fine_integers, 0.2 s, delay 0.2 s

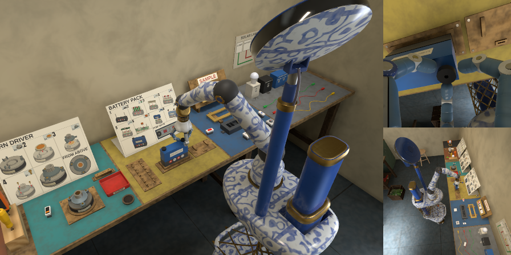R 491 167 118, 1 1 -100, -72 -70 -2, 34, tips 0 -25 133, 21 12 132, -22 12 132. Base. Camera -491 800 1138, 64 -45 -62, -57 -82 0
49096,16654,11819,-28803,12188,-96,3352,0,-2477,13276,2136,1245,13242,-2163,1211,13228,0,0,0

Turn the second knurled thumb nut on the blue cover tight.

49166,16614,11686,-31026,4271,-142,3372,0,-2469,13276,2168,1197,13269,-2124,1175,13242,-5,10,0
